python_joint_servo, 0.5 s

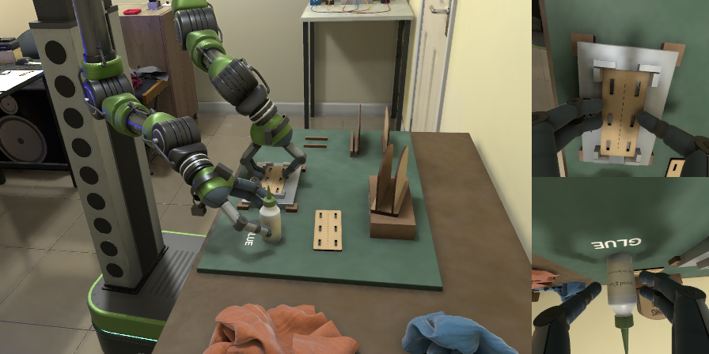R joints 38 -8 104 -5 -33 -108, 531 -482 59, 81 7 -58, -8 100 0, 51, tips 0 -35 146, 12 34 146, -12 34 146. L joints -56 40 49 -36 -70 -113, 495 -282 31, 0 -1 -100, 100 8 0, 40, tips 0 29 129, 12 -28 130, -12 -28 130. Torso joints 641. Base. Camera 737 -1186 561, -24 84 -49, 97 25 -5
right.servo_j([0.662, -0.132, 1.818, -0.093, -0.573, -1.893])
right.gripper.move(0.051)
right.move_thumb(0.000, -0.035, 0.146)
right.move_index(0.012, 0.034, 0.146)
right.move_middle(-0.012, 0.034, 0.146)
left.servo_j([-0.974, 0.691, 0.861, -0.634, -1.221, -1.966])
left.gripper.move(0.040)
left.move_thumb(0.000, 0.029, 0.129)
left.move_index(0.012, -0.028, 0.130)
left.move_middle(-0.012, -0.028, 0.130)
torso.move(0.641)
base.move(0.000, 0.000, 0.000)

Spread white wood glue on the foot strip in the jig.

right.gripper.move(0.033)
right.move_thumb(0.000, -0.025, 0.146)
right.move_index(0.012, 0.024, 0.147)
right.move_middle(-0.012, 0.024, 0.147)
left.servo_j([-0.975, 0.692, 0.858, -0.634, -1.219, -1.966])
left.gripper.move(0.048)
left.move_thumb(0.000, 0.033, 0.130)
left.move_index(0.012, -0.032, 0.132)
left.move_middle(-0.012, -0.032, 0.132)
